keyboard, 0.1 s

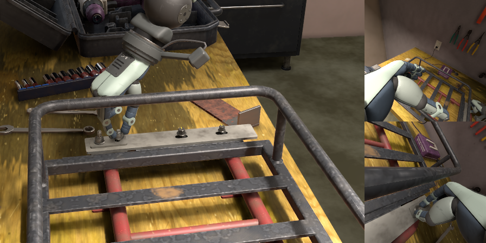R -85 477 789, 0 100 0, -81 0 -59, 2, tips 13 29 104, 13 50 105, 6 38 52, -8 36 46. L 242 118 584, -71 53 46, 44 -17 88, 81, tips 13 10 103, 18 -89 104, 3 -89 105, -11 -90 102. Camera 1470, 1 50 86, 100 -2 0

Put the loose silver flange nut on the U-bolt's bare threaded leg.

R> z2 thumb -1 -8 1 index -1 8 1 middle 0 0 1
